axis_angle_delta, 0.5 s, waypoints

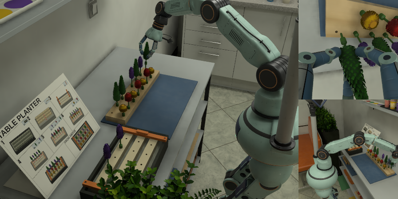R 636 -262 144, 27 31 -91, 29 88 39, 30, tips 0 -23 146, 20 11 146, -20 11 146. Base. Camera 80 1215 981, 28 -76 -59, -94 -34 0

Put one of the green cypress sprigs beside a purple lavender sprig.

position: -6.8 6.7 6.2; rotation: -0.02 0.10 -0.99 4.2; gripper: 1.6; thumb: 0.0 0.8 -0.3; index: -1.1 -0.6 -0.5; middle: 1.1 -0.6 -0.5
base: 0.0 0.0 0.0
